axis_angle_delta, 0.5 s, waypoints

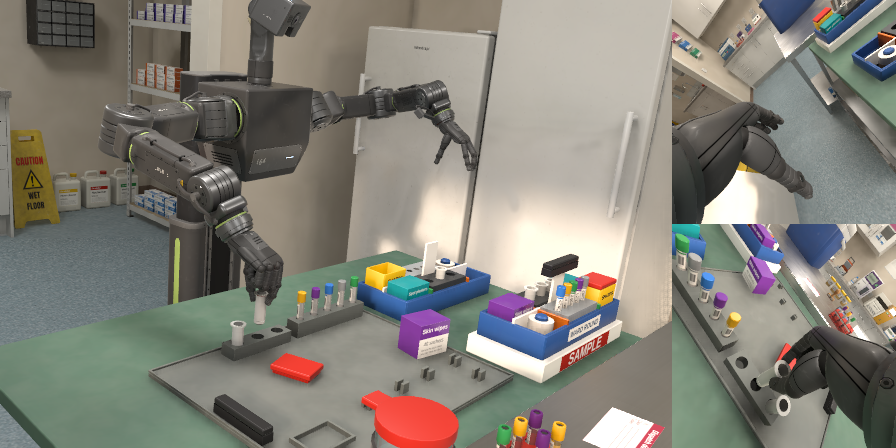R 532 -526 103, 0 0 -100, 98 19 0, 7, tips 13 24 105, 13 51 106, 5 37 54, -8 34 49, -18 33 44. L 456 358 230, 0 0 -100, -100 0 0, 81, tips 13 10 103, 18 -89 104, 3 -90 105, -11 -90 102, -24 -88 86. Base. Camera 1240 -1399 552, -53 81 -27, 82 57 9

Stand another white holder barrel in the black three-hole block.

right position: 2.7 10.5 5.9; rotation: -0.01 0.02 -1.00 4.3; gripper: 0.0; thumb: 0.1 1.3 -0.3; index: 0.2 -1.3 -0.4; middle: 0.0 0.1 -0.1; ring: 0.0 0.1 -0.1; little: 0.0 0.1 -0.1
left position: 0.0 0.0 0.0; rotation: -0.97 -0.25 0.03 0.1
base: 0.0 0.0 0.0
